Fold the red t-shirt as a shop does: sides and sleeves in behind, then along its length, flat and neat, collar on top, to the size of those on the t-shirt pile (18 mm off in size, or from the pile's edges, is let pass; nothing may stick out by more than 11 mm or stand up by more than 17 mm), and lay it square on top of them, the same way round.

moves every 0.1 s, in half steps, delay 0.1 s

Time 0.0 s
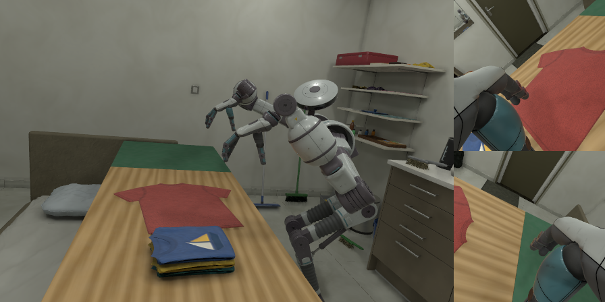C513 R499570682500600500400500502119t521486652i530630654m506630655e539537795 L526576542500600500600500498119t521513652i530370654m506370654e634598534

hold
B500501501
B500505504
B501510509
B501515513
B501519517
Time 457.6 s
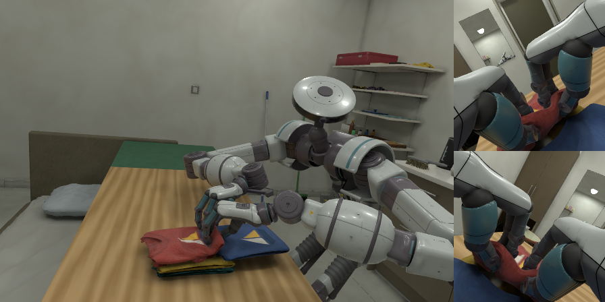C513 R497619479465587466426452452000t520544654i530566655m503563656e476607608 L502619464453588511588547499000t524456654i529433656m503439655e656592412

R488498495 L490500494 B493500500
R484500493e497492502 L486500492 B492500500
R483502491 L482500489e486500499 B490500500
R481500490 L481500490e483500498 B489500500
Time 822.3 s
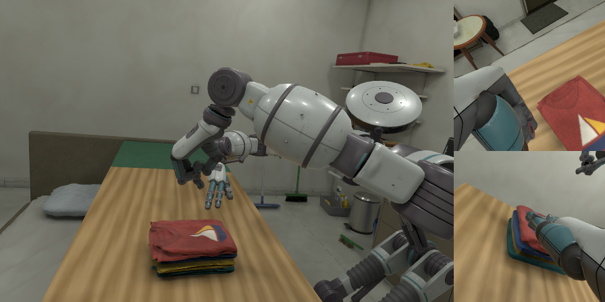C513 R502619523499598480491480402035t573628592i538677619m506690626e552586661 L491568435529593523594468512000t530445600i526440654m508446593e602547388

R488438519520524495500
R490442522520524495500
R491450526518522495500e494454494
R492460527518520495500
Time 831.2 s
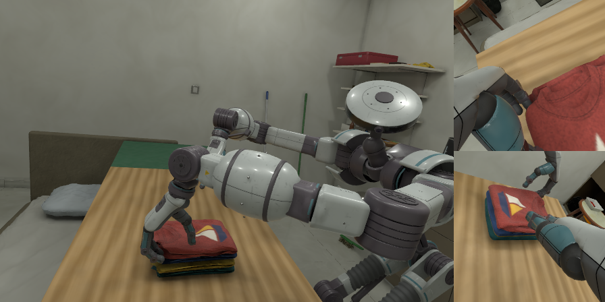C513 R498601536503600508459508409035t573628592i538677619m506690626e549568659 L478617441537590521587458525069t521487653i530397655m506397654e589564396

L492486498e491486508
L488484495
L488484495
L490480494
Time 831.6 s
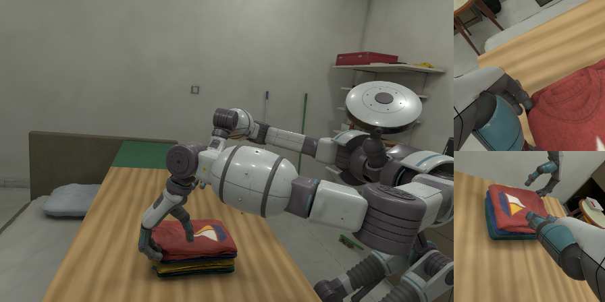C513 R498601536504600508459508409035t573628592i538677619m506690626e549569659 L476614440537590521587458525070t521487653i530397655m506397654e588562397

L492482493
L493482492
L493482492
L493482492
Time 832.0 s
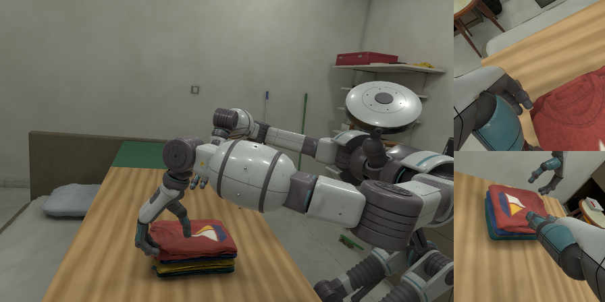C513 R498601536503600508459508409035t573628592i538677619m506690626e549569659 L475610439537590522587458525070t521487653i530397655m506397654e587561399

L496484493
L497486495
L500488496
hold
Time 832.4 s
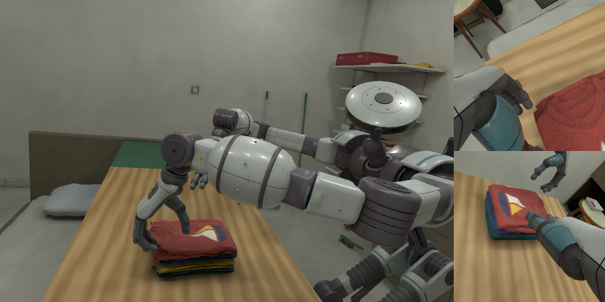C513 R498601536503600508459508409035t573628592i538677619m506690626e549569659 L474607438537590522587458525070t521487653i530397655m506397654e586560399

hold
hold
hold
Rt510492505i499494507m500497503
Rt527461524i496484516m500483514
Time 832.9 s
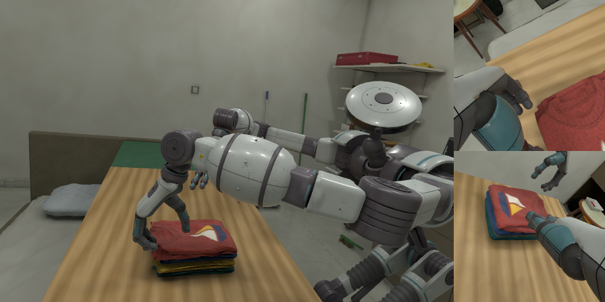C513 R498601536503600508459508409035t573628592i538677620m506690626e549569659 L474606437537590522587458525070t521487653i530397655m506397654e586559399

Rt517425546i494466527m500463523
Rt476398554i494466524m499458522
Rt430398536i497478514m499466513
Rt438435514i498484507m500479505
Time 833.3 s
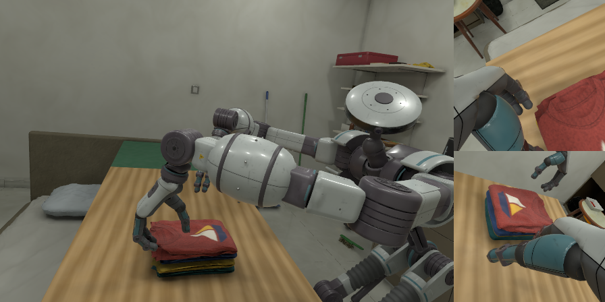C513 R498601536503600508459508409087t579537648i531642648m506647652e549569659 L474606437537590522587458525070t521487653i530397655m506397654e586559399

Rt460468498m500488501
Rt484488497
Rt492494498
Rm500499500
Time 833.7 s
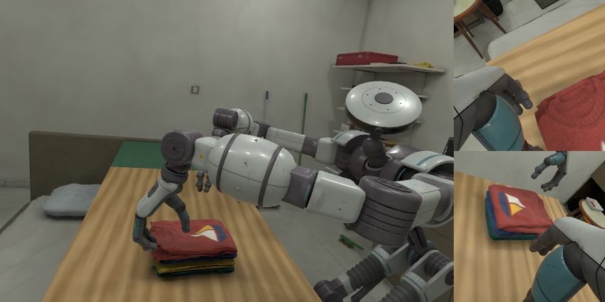C513 R498601536503600508459508409119t523488652i530625655m506631654e549569659 L474606437537590522587458525070t521487653i530397655m506397654e586559399

hold
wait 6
R496500493499504498500t500508501i500501499m500497500 L501494497t500503500i500497500m500497500
R491500489499508498500t500511501i500497499m500493500 L501490497500502500500t500506500i500494500m500494500
R487500485497510499500t500512501i500495499m500490500 L502486495t500509500i499491500m500491500
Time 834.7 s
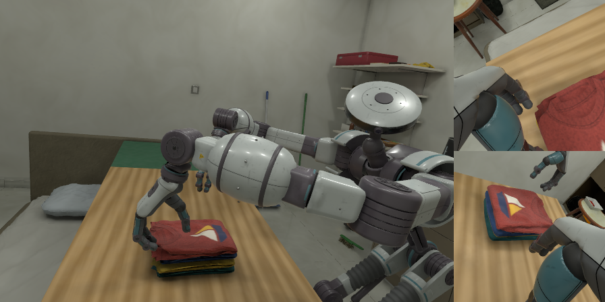C513 R498601535504600507458508410114t522491653i529623656m506629654e548569658 L474605437537590521587458525073t521488653i530395655m506395654e586559399

R486500483497510499500t500511500i500493499m500490500 L502486495501502502500t500511500i499490500m500490500
R485502481496512498500t500511500i500492499m500490500 L503482494t500511500i500489500m500489500
R485502478496514498500t500511500i500491500m500490500 L504482495501502502500t500511500i500490500m500489500
R483502478496516498500t500511500i500490500m500489500 L506480494501502502500m500493500e508490493
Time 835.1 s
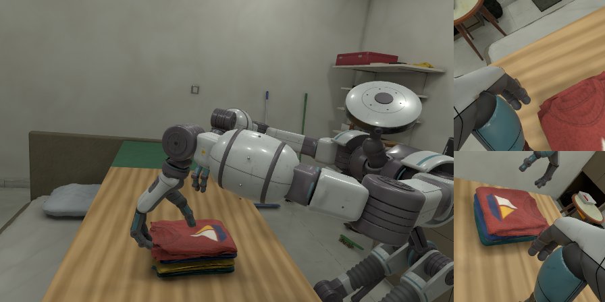C513 R495601531506600505451507413087t522506653i529613654m506615654e546569655 L474602436537591521588459523100t521502654i530381655m506382655e587558399

R482502476496516498500t500511500i500490500m500489500e488494484 L506480494501502502500e510488494
R479502475495518496500t500511500i500490500m500489500 L505478493501502502500e510486494
R480500472494518497500t500509500i501490500m500489500 L506474494502504503500
R481506474494520497500t500508500i501489500m500489500 L509478495
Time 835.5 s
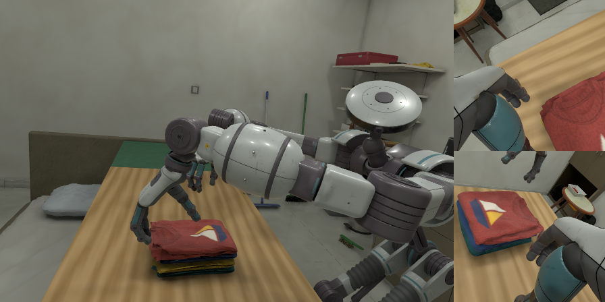C513 R491601526509600501440506420060t522520653i529600655m506601654e544568652 L475598435535591521589460522110t521507654i530377655m506377654e588556398

R478506473495520498500t500508500i500489500m500490500 L507474496504504502500
R479506471495520496500t500508500i500489500m500490500 L507472496
R479506471495522496500t500508500i500495500m500490500 L510474497502502503500
R479506471494522497500t500502500i500495500m500495500 L511472499
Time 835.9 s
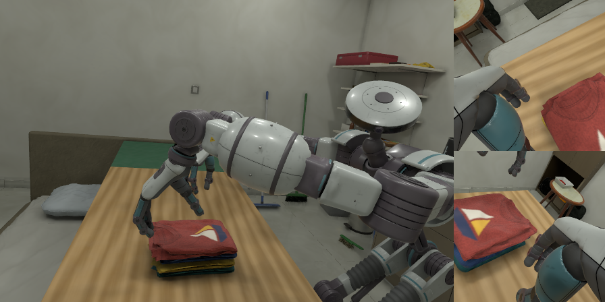C513 R487603520512599496430506429037t522530653i530586655m506587654e541569647 L477592434534591522590461519110t521507654i530377655m506377654e590555396

R479506471494522497500t500503500m500497500 L513472499501502502500
R477506472494522497500i500497500 L512472500501504502500
R479508471495524496500t501513497i500491498m500495499e487498477 L512472500
R479510471495524496500t500501500i500499500m500499500e487498477 L513472499501502502500
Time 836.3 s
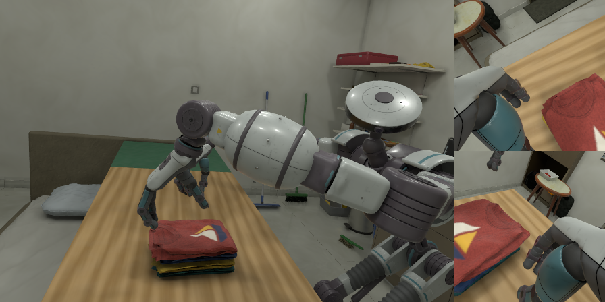C513 R483604514514598489419505441028t522534653i530582655m506583654e538569642 L479587434533592522591463517110t521507654i530377655m506377654e592553394

R479508471494522497500e487498473 L516470500501502502500
R481508471494522497500i500504501 L516472500501502502500
R481508474495522498500 L514470501502502503500
R483514475495522498500 L516478500
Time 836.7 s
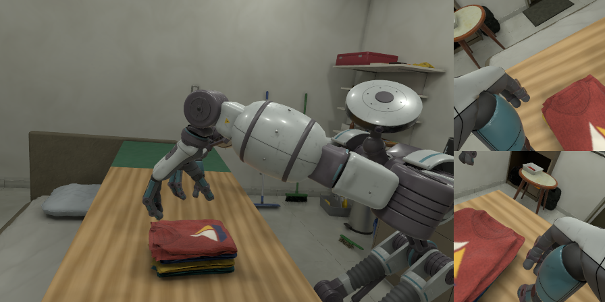C513 R478605508515597483411506455027t522534653i530582655m506582654e535569637 L482581434532592522592465516110t521507654i530377655m506377654e595550393

R483514475495520498500 L516476500501502502500
R484516477496518500500 L516476500
R485518478496518500500 L517476502501502502500
R486518480496518500500 L515476503
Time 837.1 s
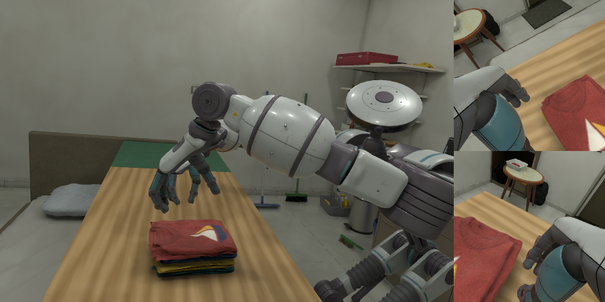C513 R475609502513597478406505467027t521534653i530582655m506582654e533571632 L486576434531593522593466514110t521507654i530377655m506377654e597549391

R487520482496518500500 L515478503501502502500e510488494
R489522481496516500500e493506483 L513480502e513486495
R490522483496514500500 L513482502501502502500
R489516485496514500500 L513482502
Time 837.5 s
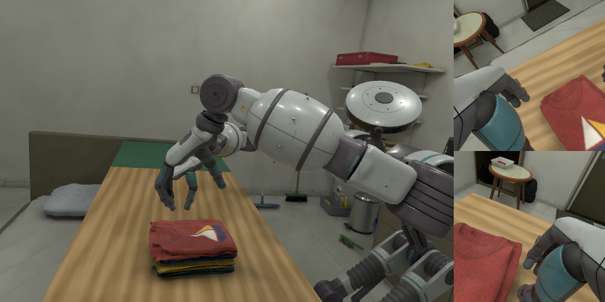C513 R472613498511596473402505479027t521534653i530582655m506582654e532573628 L489572435530593522593467513110t521507654i530377655m506377654e600547389

R491518489497512499500 L513486502
R493516488497510499500 L511488503
R494512490497508499500 L508488502
R497508495 L505492502501500502500
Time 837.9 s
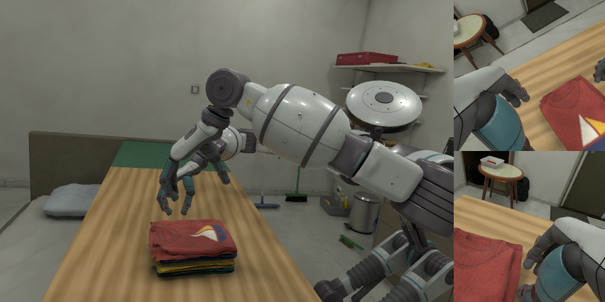C513 R471616496509595470401505487027t521534653i530582655m506582654e531575625 L491569435529593522594468513110t521507654i530377655m506377654e602546388

R499502498500502500500
hold
hold
R500498500499496503500t500499500i500501500m500502500
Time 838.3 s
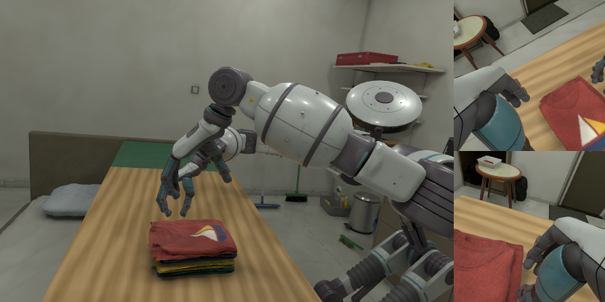C513 R470617495509595470401505488027t521534653i530582655m506582654e530575624 L491568435528593523594468512110t521507654i530377655m506377654e602546388

R500494500500490504500t500495500i500505500m500505500
R501490497498484505500t500494500i500506500m500506500
R502488496498482505500t500495500
R502488496498480505500
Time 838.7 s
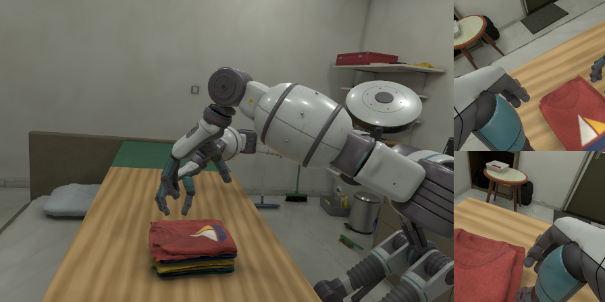C513 R470615495508595470402502481038t521529653i530587655m506587654e531575626 L491568435528593523594468512110t521507654i530377655m506377654e602546388

R502488496499478507500
R500488496499476507500e504494511
R502488495498476508500
R500488496498474508500
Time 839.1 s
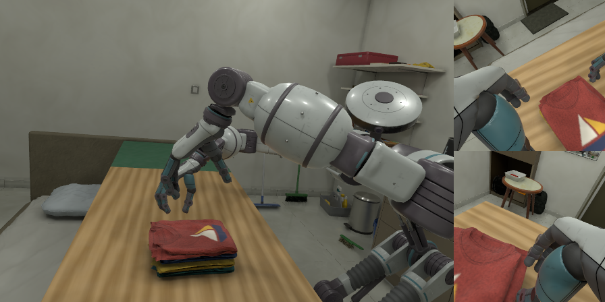C513 R471613494508595471406497465040t521528653i530588655m506588654e531575627 L491568435528593523594468512110t521507654i530377655m506377654e602546388

R502490496498472508500
R501490497498470508500
R502490495497470511500
R502492495497468511500
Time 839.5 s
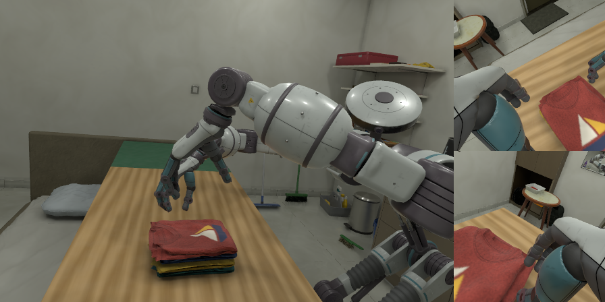C513 R471611493508596472416491447040t521528653i530588655m506588654e532576629 L491568435528593523594468512110t521507654i530377655m506377654e602546388

R503494494497468511500e501506502
R502496495499466510500
R502498495497466511500
R502500495497464511500
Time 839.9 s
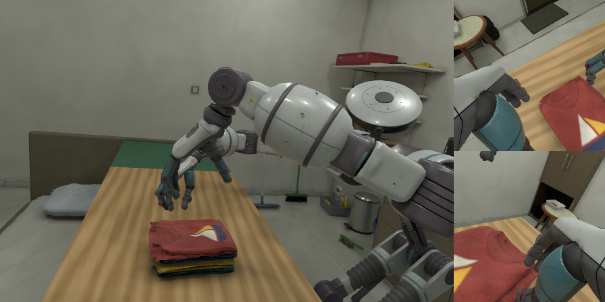C513 R472609492507596472431484429040t521528653i530588655m506588654e533577630 L491568435528593523594468512110t521507654i530377655m506377654e602546388

R500502496497464511500
R502502495499462510500e497514490
R502504495497464511500
R502504495498464513500
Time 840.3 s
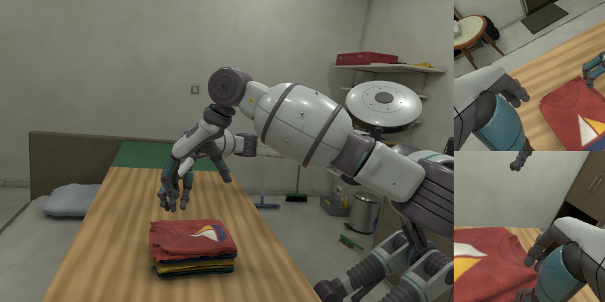C513 R472609491507596472454478414040t521528653i530588655m506588654e532581629 L491568435528593523594468512110t521507654i530377655m506377654e602546388

R501506497500466512500
R501506497499466510500
R502508496498468508500
R501510497499470510500
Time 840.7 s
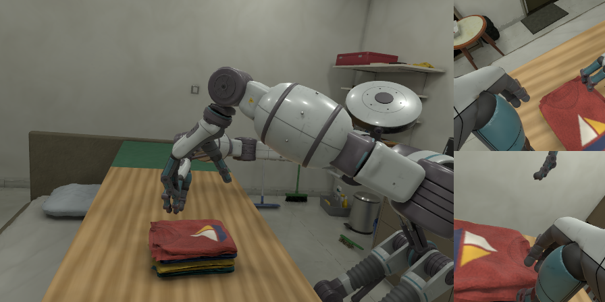C513 R472611490506596472478474406040t521528653i530588655m506588654e531585625 L491568435528593523594468512110t521507654i530377655m506377654e602546388

R500508496499472510500
R502510495499472507500e495510475
R501508497499474507500
R501508497499478507500
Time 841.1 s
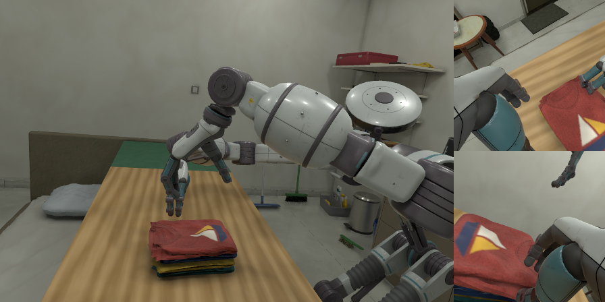C513 R472612489505596472499472404040t521528653i530588655m506588654e530589620 L491568435528593523594468512110t521507654i530377655m506377654e602546388

R501510497499480507500
R501508497500482504500
R501508497500486504500
R502508499499492503500
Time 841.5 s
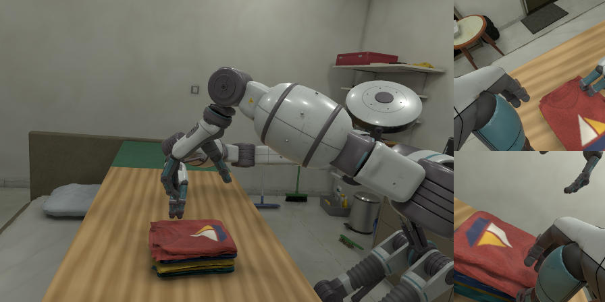C513 R473614489505596472514472405040t521528653i530588655m506588654e529591616 L491568435528593523594468512110t521507654i530377655m506377654e602546388

R500506500
R500506500
R500508500
R500512500
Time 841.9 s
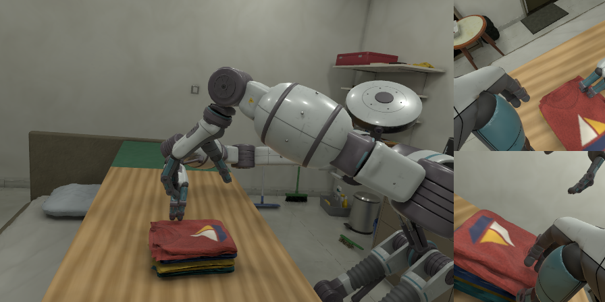C513 R473615488505596472516471406040t521528653i530588655m506588654e529592615 L491568435528593523594468512110t521507654i530377655m506377654e602546388

R499514498
R501514497
R501512497
R502510499
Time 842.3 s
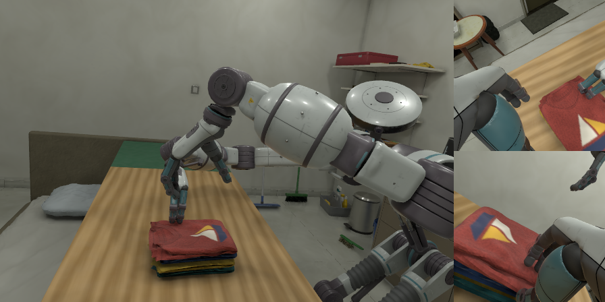C513 R473618488505596472516471406040t521528653i530588655m506588654e530594615 L491568435528593523594468512110t521507654i530377655m506377654e602546388

R500510500
R500510500
R499508498
Re498492501
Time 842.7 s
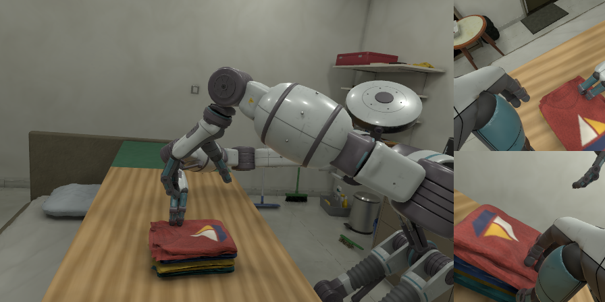C513 R473620488505596472516471406040t521528653i530588655m506588654e530595615 L491568435528593523594468512110t521507654i530377655m506377654e602546388

hold
hold
hold
hold
R499500503497500499500t500503500i500498500m500498500
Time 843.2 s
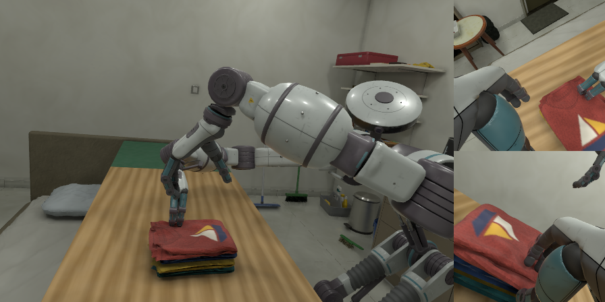C513 R473620488505596472516471406040t521528653i530588655m506588654e530594615 L491568435528593523594468512110t521507654i530377655m506377654e602546388

R500500504495500498500t500505500i500495500m500495500
R500502504493500499500
R499502503493500499500t501513497i500492498m500497499
Rt502525493i500485496m500493498
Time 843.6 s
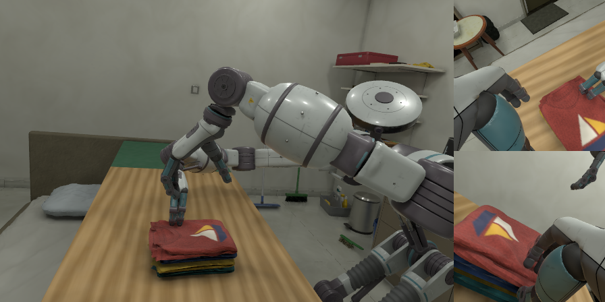C513 R473621488505595468516468407031t521533653i530584655m506584654e530595616 L491568435528593523594468512110t521507654i530377655m506377654e602546388

R500500500497500499500t502525492i499485495m500492497
Rt501512497i499492498m500495499
Rt500499501i500499500
Rt500495502i500501501m500501501
Rt500494502i500501501
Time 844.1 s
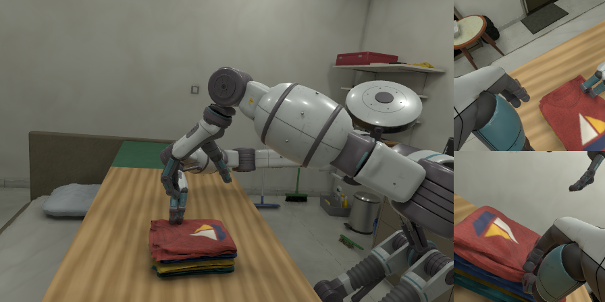C513 R473621488506594466516466407003t523552649i529573652m506577652e531597617 L491568435528593523594468512110t521507654i530377655m506377654e602546388

Rt499494502i500502501m500501501
Rt499494502i500503501
Rt499495502
Rt500496502i500502501
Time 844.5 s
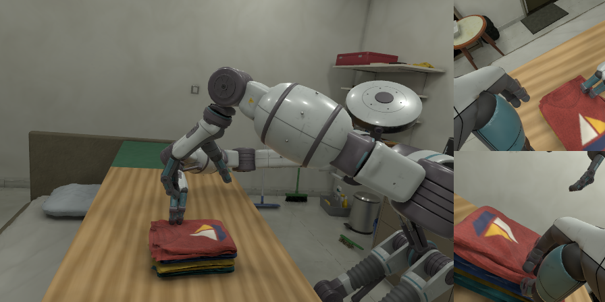C513 R473621488506594466516466407012t522545651i529575653m506579653e531597617 L491568435528593523594468512110t521507654i530377655m506377654e602546388

Rt500497501i500502501m500501501
R500498500m500500501
R500496500
R501492502
R499492503t500499500
